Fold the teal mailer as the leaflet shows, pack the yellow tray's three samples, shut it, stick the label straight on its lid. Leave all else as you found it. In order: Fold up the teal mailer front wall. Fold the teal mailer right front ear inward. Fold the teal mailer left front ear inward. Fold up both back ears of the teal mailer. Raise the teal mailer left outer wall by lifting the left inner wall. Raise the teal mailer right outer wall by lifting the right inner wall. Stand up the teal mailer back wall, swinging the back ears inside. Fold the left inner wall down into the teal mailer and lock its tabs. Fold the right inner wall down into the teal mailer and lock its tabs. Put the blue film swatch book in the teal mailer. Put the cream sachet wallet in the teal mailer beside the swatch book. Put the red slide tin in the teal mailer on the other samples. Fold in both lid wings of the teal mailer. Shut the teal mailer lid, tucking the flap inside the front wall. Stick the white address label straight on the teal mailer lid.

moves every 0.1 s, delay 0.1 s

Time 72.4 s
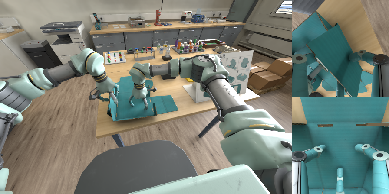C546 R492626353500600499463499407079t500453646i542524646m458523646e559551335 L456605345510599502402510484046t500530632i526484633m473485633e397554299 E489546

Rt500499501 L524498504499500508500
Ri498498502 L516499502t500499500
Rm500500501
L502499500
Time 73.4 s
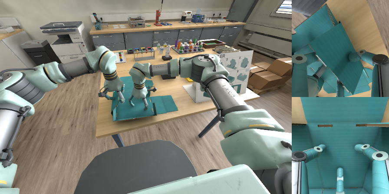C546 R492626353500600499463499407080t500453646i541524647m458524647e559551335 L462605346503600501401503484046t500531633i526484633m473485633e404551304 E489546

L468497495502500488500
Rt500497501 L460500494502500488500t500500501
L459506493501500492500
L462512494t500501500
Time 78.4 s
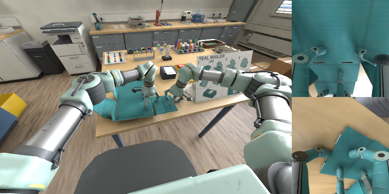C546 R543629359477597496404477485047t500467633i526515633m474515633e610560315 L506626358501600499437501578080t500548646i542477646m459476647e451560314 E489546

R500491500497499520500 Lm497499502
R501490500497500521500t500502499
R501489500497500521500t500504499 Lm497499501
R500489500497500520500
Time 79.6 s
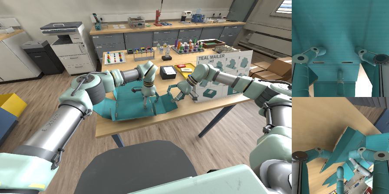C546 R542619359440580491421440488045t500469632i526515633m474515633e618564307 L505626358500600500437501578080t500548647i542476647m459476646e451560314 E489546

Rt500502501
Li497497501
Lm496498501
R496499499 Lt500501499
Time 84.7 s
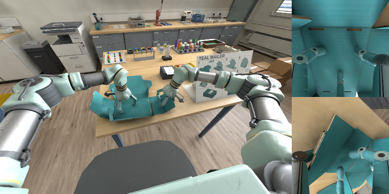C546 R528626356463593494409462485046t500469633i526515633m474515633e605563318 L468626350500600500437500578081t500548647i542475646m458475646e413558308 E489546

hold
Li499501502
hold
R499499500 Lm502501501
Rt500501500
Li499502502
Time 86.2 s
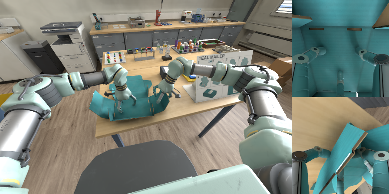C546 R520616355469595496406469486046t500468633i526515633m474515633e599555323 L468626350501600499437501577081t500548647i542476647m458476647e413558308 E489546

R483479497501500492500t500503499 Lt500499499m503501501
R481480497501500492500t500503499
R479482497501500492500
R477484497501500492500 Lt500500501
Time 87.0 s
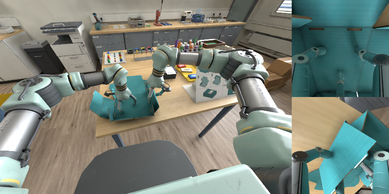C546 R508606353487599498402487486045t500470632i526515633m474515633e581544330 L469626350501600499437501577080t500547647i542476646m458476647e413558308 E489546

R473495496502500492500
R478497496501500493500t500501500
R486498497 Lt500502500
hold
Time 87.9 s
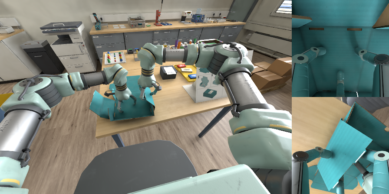C546 R501605352495600499401495485045t500470633i526515633m474515633e571540332 L469626350501600499437501577080t500548646i542476646m458476647e413558308 E489546

R531497505498500513500
R542502507498500512500t500499501 Lt500502501i499500502
R546509507 L498513498
R543516506
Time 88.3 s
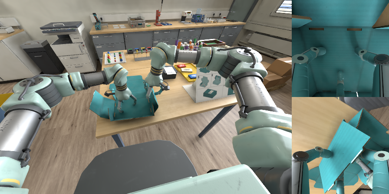C546 R512605354483599498402483486046t500469634i526515633m474515633e586545328 L468626350500600499437501577080t500548647i542476646m458476646e413558308 E489546

R541515506500500501500 L497511498
R539502506500500502500t500500499 L497501498i498500502
R537484505 L498492498t500508500i503498502m501498501
R528465504500500500500 L500490497t500518499i513493501m491493501
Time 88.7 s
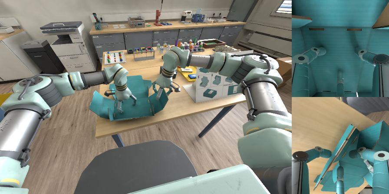C546 R525607356481598497403481486046t500469633i526515633m474515633e597547323 L468625350500600499437501578081t500550647i541475648m459475647e413557307 E489546

R519456501500500498500t500500499 L503490496i518491499m486492500
R509464499 L505493494t500507499i511494498m488495499
R504478497 L505496495501501500500i503498498
R501492498 L506498495
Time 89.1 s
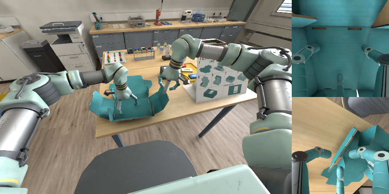C546 R530596356483598497403482486046t500469633i526515633m474515633e600540320 L470623348500600500437500578111t500564646i556468647m446468647e413556307 E489546

L507499496t500499501i499501500
L507499496
L506499496
L506499495
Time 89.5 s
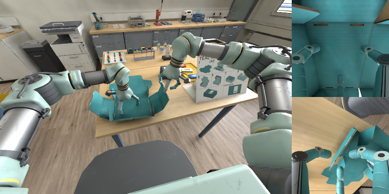C546 R530596356483598497403483486046t500469632i526515633m474515633e600540320 L472623347500600500438500578110t500563647i555469647m445468646e414556307 E489546

L505500495
L504506496
L502512498
L500518498
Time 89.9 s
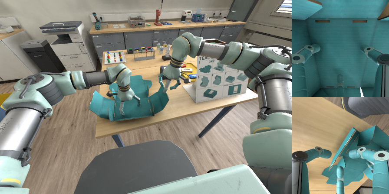C546 R530596356483598497403483486046t500469632i526515633m474515633e600540320 L473625347500600500438500578110t500563647i555469647m445468646e415557308 E489546

L499518499
L498516498
hold
hold
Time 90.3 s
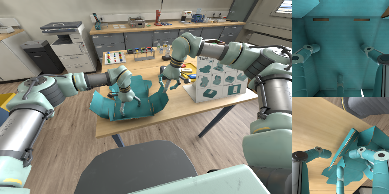C546 R530596357483598497403483486046t500469632i526515633m474515633e600540321 L473626348500600500438500578110t500563647i556469646m446468646e415559309 E489546

hold
Li498500502
Lm499501502
R499500501
hold
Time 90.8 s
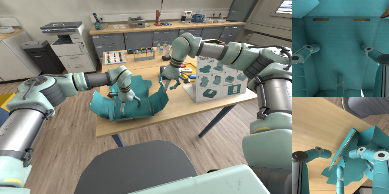C546 R530596357483598497403483486046t500469632i526515633m474515633e599540321 L473626348500600500438500578110t500563647i556468646m446468646e415558309 E489546

Lt500501500i497500502
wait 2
Rm499501500
Rt500493506i507504506m493504506 Lm499501501
Rt500482512i521512514m479512514
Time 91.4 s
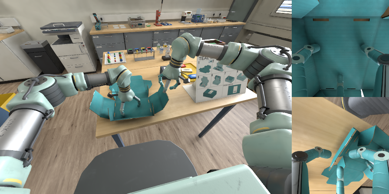C546 R530596357483598497403483486047t500468633i527515633m473516633e599541321 L473626348501600499438501578110t500563647i555469647m446468647e415558309 E489546

Rt500464514i532519514m468519514
Rt500458508i535520507m465520507 Lm498502501
Rt500470501 Li496500502
Ri512507498m488507498
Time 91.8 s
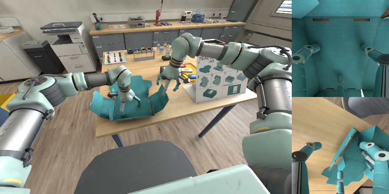C546 R530596357483598497403483486132t500426649i564537648m436537648e599541321 L473626348501600499438501578110t500563647i555469647m446468647e415558309 E489546

Li496500501
hold
R498499501t500506501i496498500m504498500
R495497504500500499500t500507500i496498500
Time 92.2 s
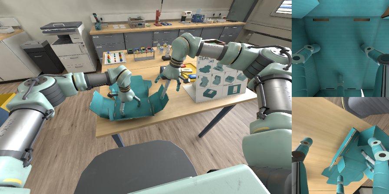C546 R530596357483598497403483486142t500419647i570540647m430541647e599540321 L473626348501600499438501578110t500563647i555469646m446469647e415559309 E489546

R491496507499500498500i496498500m504498500e485493507
R488494510t500502499i497498499m503498499e480490509 Li496499502
R487494511498500497500t500502500i497498500m503498500
R487495512t500502500i497498500m504498500
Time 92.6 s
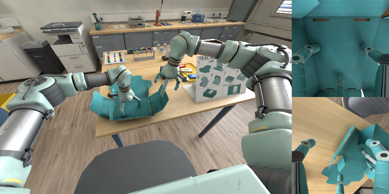C546 R528595359484599496402484486132t500426646i564537647m436537647e595538323 L473626348501600500438501578110t500563647i555469646m446469647e415558309 E489546

R486496512498499497500t500503500i496498500m504498500
R486498512498500497500t500503500i496498500m504498500
R486499512498500497500t500503500i496498500m504498500 Li495499501m498501500
R487499512498500497500t500503500i496498500m504498500
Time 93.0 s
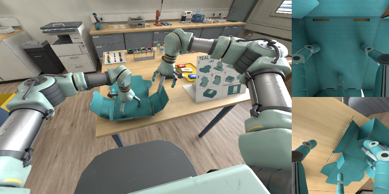C546 R524594363487599494402487486123t500430647i560535647m440535647e588536326 L473626348501600499438501578110t500563647i555469647m445469647e415558309 E489546

R487499512t500503500i496498500m504498500
R487499513499500498500t500503500i496498500m504498500
R486500513499500498500t500503500i496498500m504497500
R486500512498500497500t500503500i496498500m504497500
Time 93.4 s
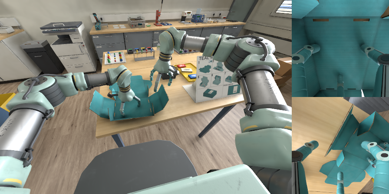C546 R520594367490599493402489486113t500434647i555532647m445532647e581535329 L473626348500600500438501579110t500563647i555468646m445468646e416558309 E489546

R487500512498500497500t500503500i496498500m504497500 Li495500502
R487499512498499497500t500504500i496497500m504498500 Lm499501501
R487499512t500504500i496497500m504498500
R487500512498500497500t500504500i496497500m504498500
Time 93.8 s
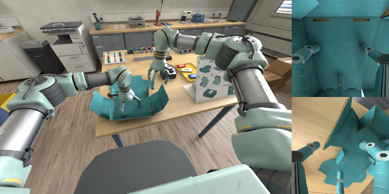C546 R516594371493599490401492486103t500438647i550529647m450529647e572535331 L474626348500600499438501579110t500563647i555468646m445468646e416558309 E489546

R487500513t500504500i496498500m504498500
R486500513498500497500t500504500i496498500m504498500 Lm499501502
R486499513t500504500i496498500m504497500
R486500512498500497500t500504500i496498500m504497500
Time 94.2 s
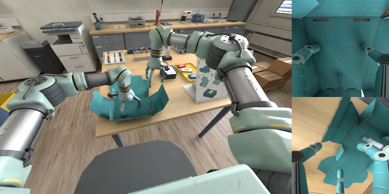C546 R512594375496599488401494486093t500443647i546527647m454527647e563534332 L474626348500600499438501578110t500563647i555468647m445468647e416558309 E489546

R487500512498500497500t500504500i496498500m504497500
R488502512498500497500t500503500i496497500m504498500
R488504511t500504500i496497500m504498500
R489506511499500497500t500505500i496497500m504498500
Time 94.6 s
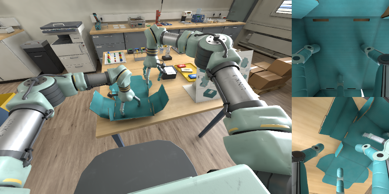C546 R508594379499599486401497486082t500448647i541524647m459523647e553535333 L474626348501600499438501579110t500563647i555468647m445468647e416558309 E489546

R489507511499500497500t500505500i496498500m504498500 Lm498502500
R489508511498499497500t500505500i495498500m504498500
R489510509t500505500i495498500m504498500
R492515506t500505500i496497500m504498500
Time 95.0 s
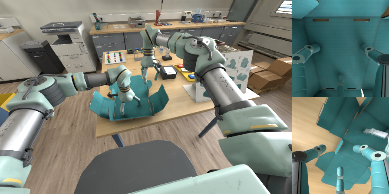C546 R505597382501599484401499486071t500454647i536521647m463521647e541539333 L474626348501600499438501579110t500563647i555468647m445469647e416558309 E489546

R496520503500500499500t500505500i496497500m504497500 Li494501501
R499524500t500505500i495497500m505497500
R501527499t500505500i495498500m505497500 Lm499501501
R500526499t500505500i495497500m505498500
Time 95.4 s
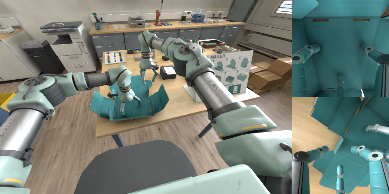C546 R503603383503599484401500485059t500460647i531518647m468518647e539543333 L474626348501600500438501579110t500563646i555468646m445469646e416558309 E489546

R500527499t500505500i495497500m505498500
R500526500t500505500i495497500m505497500
R501525499t500505500i495497500m504497500 Li494501502
R501518499t500505500i495497500m504497500
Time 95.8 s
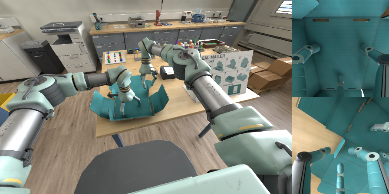C546 R503611383503599483401500485046t500467647i525515647m474515647e539548334 L474626348501600500438501579110t500563646i555468646m445469646e416558309 E489546

Rt500505500i495497500m505497500
Rt500505500i495497500m505497500
Rt500505500i495497500m505497500
R501499499t500505500i495497500m505497500
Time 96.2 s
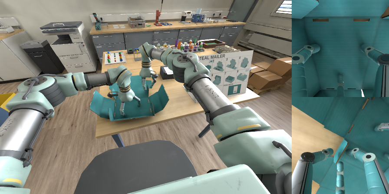C546 R503615383503599484401500485033t500473647i519511647m480512647e540550334 L474626348501600500438501579110t500563646i555468646m445469647e416558309 E489546

Rt500505500i495497500m505497500
Rt500505500i495497500m505497500 Lt500501501m500501501
R501500500t500505500i495497500m505497500
Rt500505500i495497500m505497500
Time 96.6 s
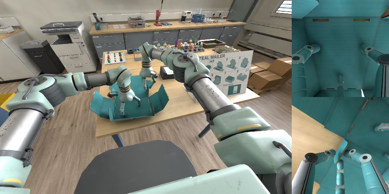C546 R503615383503599484401500485020t500480647i514508647m485508647e540549334 L474626348501600500438501579110t500563647i555468646m445468647e416558309 E489546

R501500500t500505500i495497500m505497500
Rt500505500i495497500m505497500
Rt500505500i494497499m505497499
Rt500505500i495497499m506497499 Lt500502500
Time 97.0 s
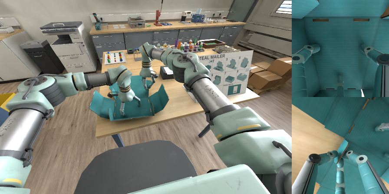C546 R503615384503599484401500485006t500486647i508505647m491505647e540550334 L474626348500600500438500579110t500563647i555468646m445468647e416558309 E489546

Rt500501499i498499499m503498499 Li494502503
Rt500508495i489493492m511494493
Rt500516491i479488485m520489485 Lt500502499i494502502
Rt500521488i474485479m525486479
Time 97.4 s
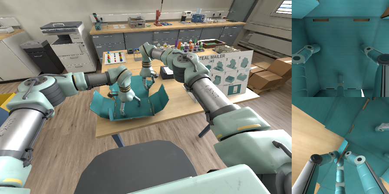C546 R504615384503599484401500485001t500488646i506503646m494503646e540550334 L474626348500600499438501578110t500563647i555469647m445469647e416558309 E489546

hold
hold
R501498499 Lt500501500
R502498498
hold
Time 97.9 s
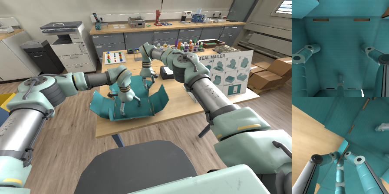C546 R504615383503599484401500485000t500489646i505503646m494503646e540550334 L474626348501600499438501578110t500563646i555469647m445469647e416558309 E489546

hold
hold
R501498498501500500500
R501497496505500500500 Li494501501
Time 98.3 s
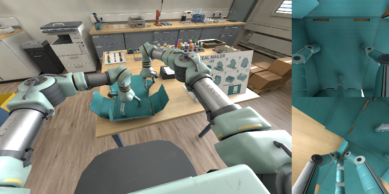C546 R504615383502599484401500485000t500490646i505503646m494503646e541549334 L474626348501600499438501578110t500563646i555469647m445469647e416558309 E489546

R501495492510500501500 Lt500500501
R501494489515500502500
R501492486519500503500
R502492483522500504500
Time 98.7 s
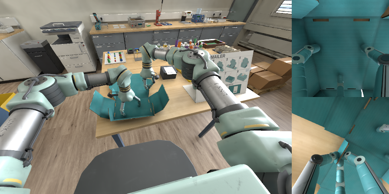C546 R504614382502600495401501485000t500490646i505503646m494503646e554545334 L474626348501600500438501579110t500563647i555468646m445468647e416558309 E489546

R502493482523500504500 Li493501501
R502494480523500504500
R502495477522500504500
R503496473519500503500 Li493502502
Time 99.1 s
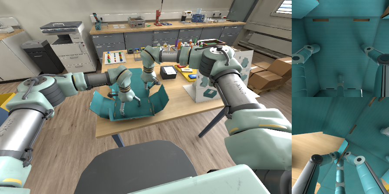C546 R505612377498598520401500485000t500490646i504503646m494503646e569543333 L474626348501600500438500579110t500563647i555468646m445468647e415558309 E489546

R504498469513500502500 Lt500501500m500501500
R504502467
R504506467
R504511468 Lm500501501
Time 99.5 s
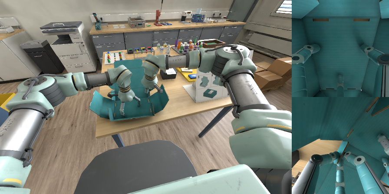C546 R505611369495594535401500485000t500489646i504503646m494503645e576542331 L474626348500600500438500578111t500563647i555468646m445468646e416558309 E489546

R504515470
R504518473
R504519478
R503518483 Li492502502
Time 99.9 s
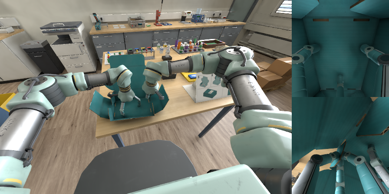C546 R507615361494593535401500485000t500489646i504503646m495503645e578544331 L474626348500600500438500578111t500563647i555468646m445468646e416558309 E489546

R502516489
R502514493 Lm500501502
hold
hold
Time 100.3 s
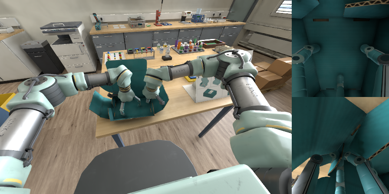C546 R507618358494593535401500485000t500489646i504502646m495503645e578546331 L474626348500600500438501579110t500563647i555468646m445468646e416558309 E489546

hold
Rm524487481 L498493498501496497500
L498471498501493493500i492502502
L498448499501490489500e477486491
